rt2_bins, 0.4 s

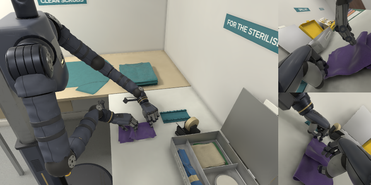R 389 -78 888, 33 -4 -94, 94 -12 33, 30, tips 15 24 124, 21 69 125, 4 70 126, -12 70 122, -28 72 109. L 515 -70 862, 9 -51 -86, -16 84 -52, 0, tips 21 -44 80, 17 -50 125, 6 -44 74, -10 -40 66, -22 -39 60. Base. Camera 236 -794 1611, 23 80 -56, 96 -28 -1

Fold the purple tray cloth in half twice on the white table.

0 126 128 129 126 116 128 174 128 128 128 128 128 128 128 128 128 128 128 128 128 128 128 128 128 128 128 128 130 255 128 128 128 128 128 128 128 128 128 128 128 128 128 128 128 128 128 128
